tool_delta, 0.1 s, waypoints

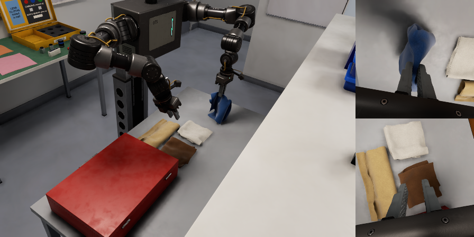R 32 730 987, 36 90 24, 80 -17 -58, 27. L 294 782 1282, -3 100 -3, -63 -5 -77, 10. Base. Camera 941, 4 60 80, 100 -7 0

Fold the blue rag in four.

R500500500500500500500 L493500480499500500495 B500500500
